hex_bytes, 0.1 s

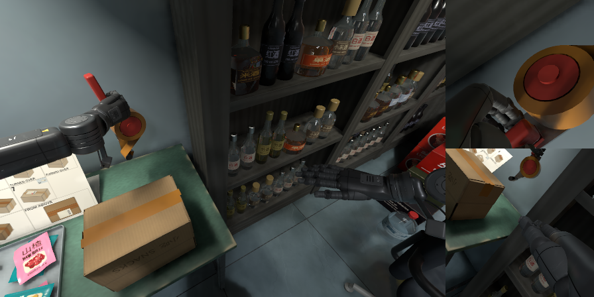R 283 458 272, -26 96 10, -82 -28 50, 30, tips 56 104 75, 27 144 97, 4 154 102, -17 145 98, -40 123 85. L -366 332 538, -68 19 71, -73 -8 -68, 16, tips 17 -30 124, 21 -62 125, 5 -60 125, -12 -57 119, -27 -57 109. Base. Head 2 43. Camera 1466, 0 69 72, 100 0 0

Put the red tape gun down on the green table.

800800800800800800B148008008008008008008008008008008008008008008008CA7EA8517648887CDFE0800800800800800800800800800800800800800800800800800800800800
